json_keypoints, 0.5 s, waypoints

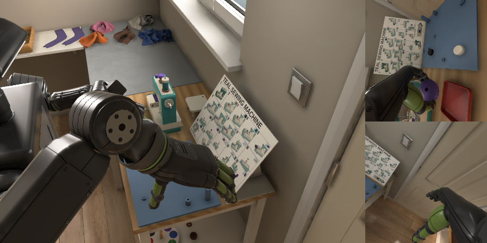R 359 -335 511, 0 0 -100, 100 0 0, 96, tips 15 -12 123, 21 106 124, 4 106 125, -13 107 122, -28 104 102. L 365 357 98, 26 38 -89, -74 66 6, 51, tips 15 -13 124, 24 -79 125, 6 -79 125, -10 -43 56, -22 -42 51. Base. Camera 261 -632 930, 22 73 -64, 96 -30 -1
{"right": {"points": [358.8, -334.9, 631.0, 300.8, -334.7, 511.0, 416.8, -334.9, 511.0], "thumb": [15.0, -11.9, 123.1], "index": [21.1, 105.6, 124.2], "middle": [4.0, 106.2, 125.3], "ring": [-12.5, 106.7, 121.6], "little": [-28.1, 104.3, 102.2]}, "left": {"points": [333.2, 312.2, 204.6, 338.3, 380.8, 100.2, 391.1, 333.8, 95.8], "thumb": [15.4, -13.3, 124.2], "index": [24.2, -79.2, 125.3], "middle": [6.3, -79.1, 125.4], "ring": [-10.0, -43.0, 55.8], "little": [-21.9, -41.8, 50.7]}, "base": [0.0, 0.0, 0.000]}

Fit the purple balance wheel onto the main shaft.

{"right": {"points": [359.2, -335.9, 630.6, 301.2, -335.6, 510.7, 417.2, -335.8, 510.6]}, "left": {"points": [372.9, 223.5, 202.9, 387.0, 320.5, 128.2, 438.9, 299.0, 131.2], "thumb": [17.1, -38.5, 119.2], "index": [22.7, -65.9, 123.3], "middle": [6.1, -65.1, 121.4], "ring": [-10.1, -43.3, 55.7], "little": [-21.5, -41.8, 50.6]}}
